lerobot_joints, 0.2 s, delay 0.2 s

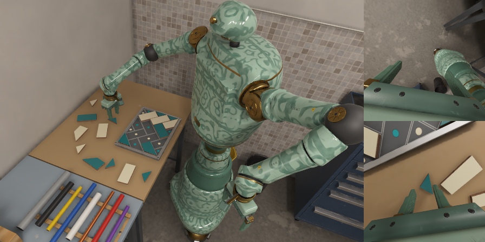R joints 51 47 -65 78 91 -91 -73, 480 -343 847, -1 1 -100, 79 62 0, 43. L joints 2 126 -46 138 93 -37 46, 212 441 997, 0 0 -100, -1 -100 0, 110. Torso joints 406. Base. Camera 599 713 1808, -33 -64 -69, -92 39 8
{"right_j1.pos": 50.8, "right_j2.pos": 46.7, "right_j3.pos": -64.7, "right_j4.pos": 77.9, "right_j5.pos": 91.4, "right_j6.pos": -91.2, "right_j7.pos": -73.3, "right_grip.pos": 39, "left_j1.pos": 1.6, "left_j2.pos": 125.8, "left_j3.pos": -46.3, "left_j4.pos": 137.7, "left_j5.pos": 92.8, "left_j6.pos": -37.1, "left_j7.pos": 45.5, "left_grip.pos": 100, "t1.pos": 406.3, "forward.pos": 0.0, "left.pos": 0.0, "turn_left.pos": 0.0}

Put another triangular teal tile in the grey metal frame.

{"right_j1.pos": 50.5, "right_j2.pos": 45.7, "right_j3.pos": -64.9, "right_j4.pos": 76.6, "right_j5.pos": 89.9, "right_j6.pos": -90.3, "right_j7.pos": -74.2, "right_grip.pos": 39, "left_j1.pos": 1.5, "left_j2.pos": 125.8, "left_j3.pos": -46.2, "left_j4.pos": 137.7, "left_j5.pos": 92.9, "left_j6.pos": -37.1, "left_j7.pos": 45.5, "left_grip.pos": 100, "t1.pos": 406.2, "forward.pos": 0.0, "left.pos": 0.0, "turn_left.pos": 0.0}
